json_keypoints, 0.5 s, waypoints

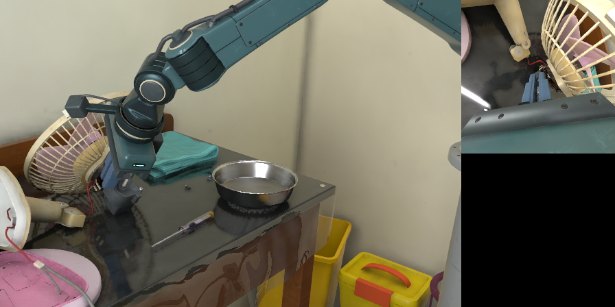R 650 34 75, 36 -44 -82, 24 -81 54, 6. Camera 537 856 426, -8 -93 -35, -100 7 4
{"arm": {"points": [606.4, 86.0, 173.8, 647.1, 44.1, 68.2, 653.2, 23.2, 82.0]}}

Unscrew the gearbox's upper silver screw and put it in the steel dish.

{"arm": {"points": [603.9, 87.6, 172.3, 642.2, 40.8, 68.2, 654.4, 29.8, 79.6]}}
